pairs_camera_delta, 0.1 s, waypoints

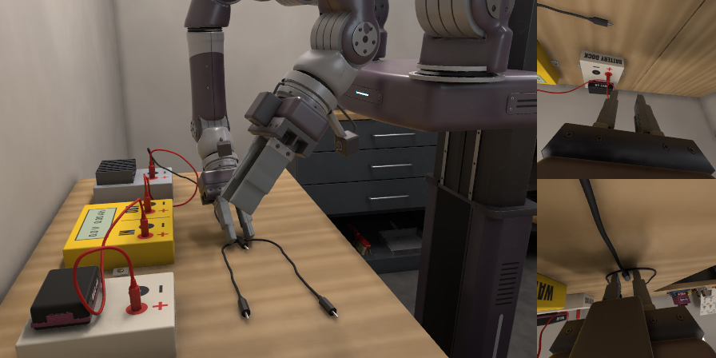R -52 99 824, 28 90 -34, 91 -13 40, 24. L -32 20 521, -55 83 -9, 35 13 -93, 31. Base. Camera 1215, 0 -95 -30

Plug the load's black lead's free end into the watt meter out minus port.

R: position x=+0 y=+0 z=+0 rotation rx=+0.1 ry=+0.0 rz=-0.1 grip=-24 | L: position x=+0 y=+0 z=+0 rotation rx=+0.4 ry=+0.2 rz=+0.3 | base forward=+0 left=+0 turn_left=+0.0
